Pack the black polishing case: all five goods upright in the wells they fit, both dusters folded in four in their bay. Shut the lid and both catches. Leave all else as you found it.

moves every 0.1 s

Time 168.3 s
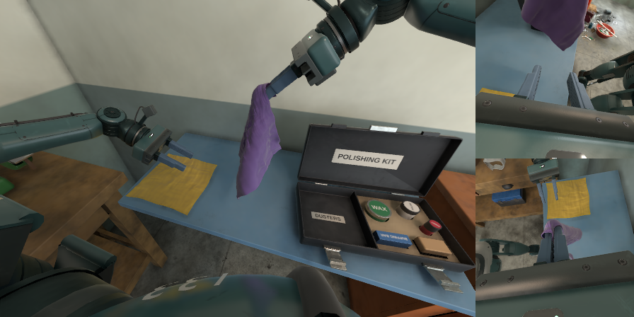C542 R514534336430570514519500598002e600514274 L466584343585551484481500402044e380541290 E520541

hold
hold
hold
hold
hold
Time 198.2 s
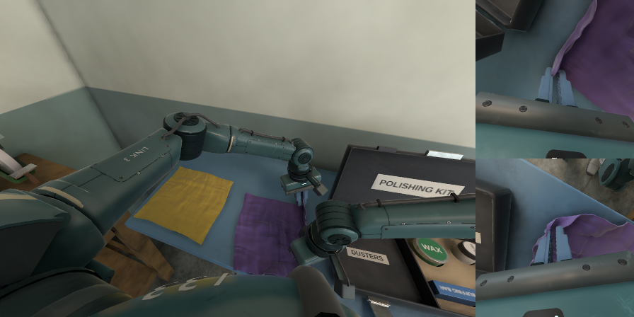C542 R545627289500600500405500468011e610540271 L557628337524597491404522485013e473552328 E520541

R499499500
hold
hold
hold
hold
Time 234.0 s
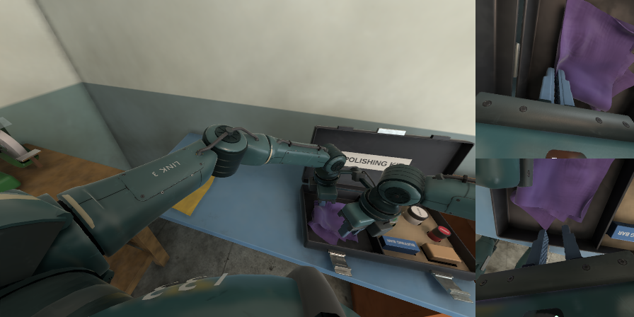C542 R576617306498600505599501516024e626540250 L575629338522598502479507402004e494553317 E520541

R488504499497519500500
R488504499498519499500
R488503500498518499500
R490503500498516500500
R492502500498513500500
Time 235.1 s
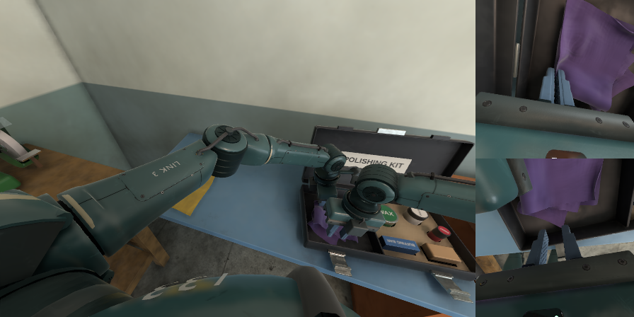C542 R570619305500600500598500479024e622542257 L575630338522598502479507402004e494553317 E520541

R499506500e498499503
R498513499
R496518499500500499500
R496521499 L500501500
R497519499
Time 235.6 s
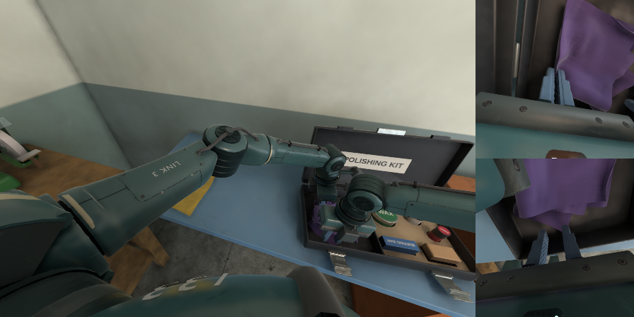C542 R568628305501600500598499479024e621545259 L575630338522598502479507402004e494553317 E520541

R499515500
R499511500
R499509500
R500506500
hold
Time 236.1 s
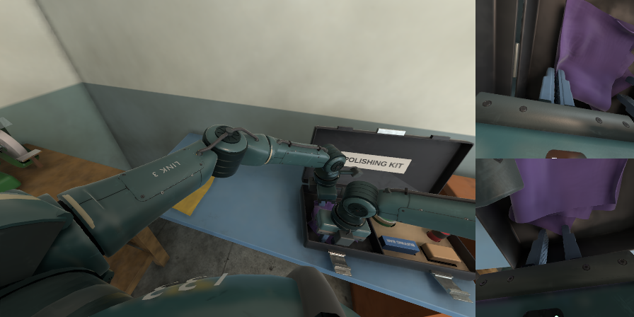C542 R568632305501600500598499479024e620548260 L575630338522598502479507402004e494554318 E520541

hold
R506503499
R511503499
R515502498
R516502498
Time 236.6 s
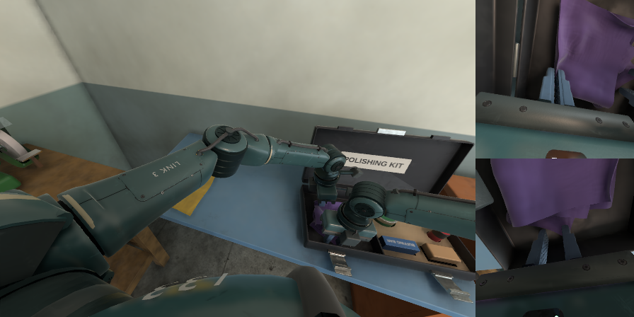C542 R572631305500600501598500479024e621548257 L575630338522598502479507402004e494554317 E520541

R516502499
R516501499
R515498500
R514494500
R509484500e505488493
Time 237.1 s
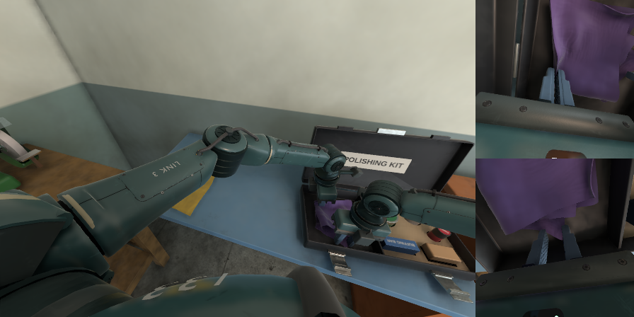C542 R579630304501600500598499479024e624547253 L575630338522598502479507402004e494554317 E520541

R503476500
R501476500
R500482500
R500490501
hold
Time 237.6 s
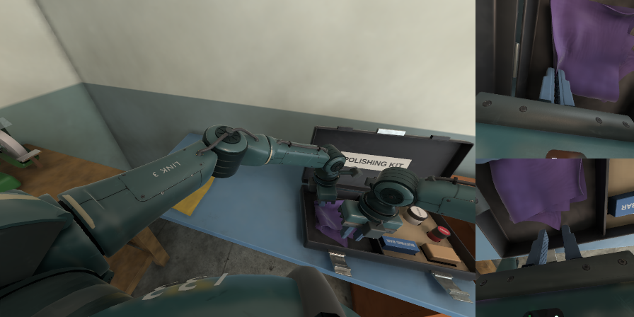C542 R580621305501600500598499479024e626542251 L575630338522598502479507402004e494554317 E520541

hold
hold
R502502500500494500537
R505503501499487500500
R507504502499483500500
R508504502500482500500
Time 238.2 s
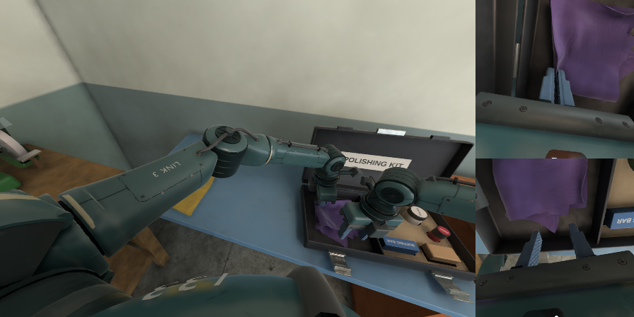C542 R582622305501600500600499498051e626542250 L575630338522598502479507402004e494554317 E520541

R508504501500481500500
R508503501500481500500
R508503502499481500500e501497499
R508504502499481500500
R507506502500482500500
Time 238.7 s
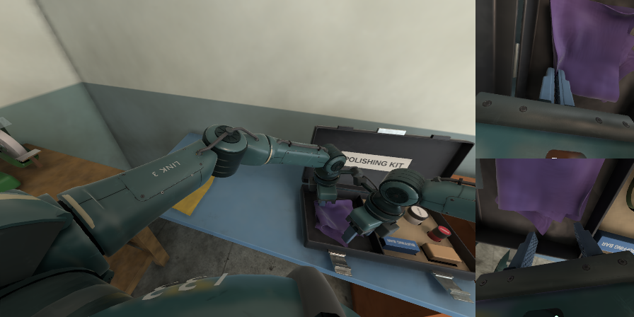C542 R586624306500600499595500533061e626542249 L575630338522598502479507402004e494553317 E520541

R507509501500484500500
R505513501500489500500
R501516500
R500516500
R500513500
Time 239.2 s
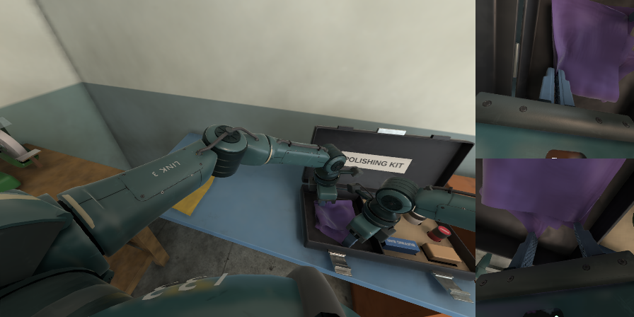C542 R588631306500600500590500545061e626545250 L575630338522598502479507402004e494553317 E520541

R500507500
hold
hold
R503503501500498500490
R507503502500495500490
R509503503499494500490
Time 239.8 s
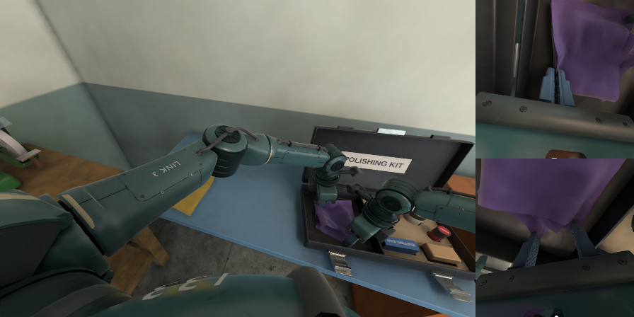C542 R589631307500600500588500548051e626545250 L575630338522598502479507402004e494553317 E520541

R509503503499494500490
R508503503499494500490
R508503502499495500490
R505503501499497500490
R502503499500499500490
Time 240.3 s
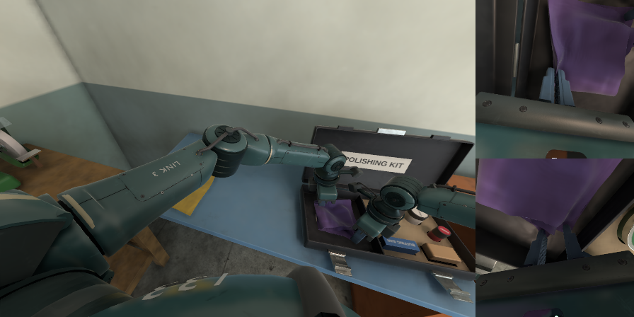C542 R592631309500600500583500556027e626545250 L575630338522598502479507402004e494553317 E520541

R501503499500500500490
hold
hold
hold
L500500501500500500536
R500502498
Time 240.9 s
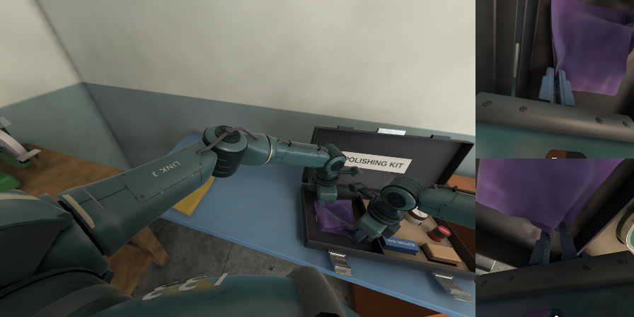C542 R592631309500600501583499556017e626545249 L575629338522598502479507402010e494553317 E520541

hold
L501500500
R500502499
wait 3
L500500500
hold
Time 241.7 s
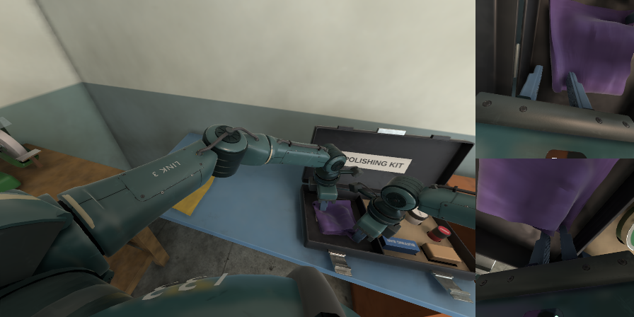C542 R592631309500600500583499556017e626545249 L575629338522598502479507402040e494553317 E520541

L500496500
L500488500
L499480499500498501500
L496473495500496501500e494478508
Re499497502 L492474486500492502500e491473509
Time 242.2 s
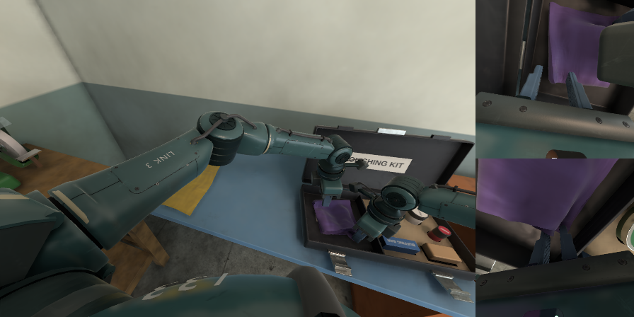C542 R592631309500600500583500556017e626545249 L574620337521598503483507402040e492548320 E520541

L485480476499487504500e489473509
L480487467498484505500
L478490463498482504500
R500497499 L477491461498482504500
R500489499 L476491460498483505500
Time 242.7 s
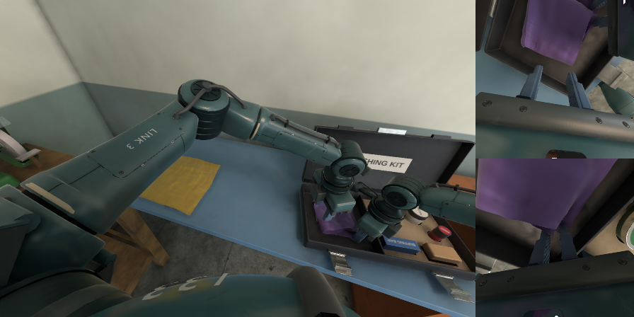C542 R592630308500600500583500556017e626544249 L563613318512599506513504401040e486535323 E520541

R500479500499501500500 L476490459497483505500e496480500
R499472500500504500500 L476489458497482504500e499479498
R499472500500509500500 L475489457497482504500
R500480499500514501500 L475490456497482504500
R502487498500517501500 L476489457496483504500
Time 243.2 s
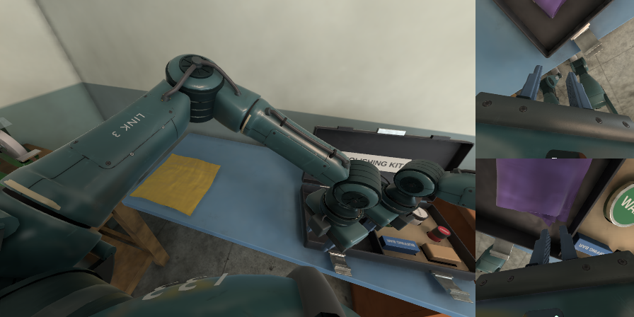C542 R592618308500600500591501542017e627540247 L550607296504600504543502410040e485526323 E520541

R502491497500519500500 L478490459496485503500e501487496
R501492497500519500500 L481492466497488503500
R501493497500519500500 L486494476498491502500
R502493497500519500500 L492497486499495501500
R502493497500519500500e501496497 L497499494499498500500
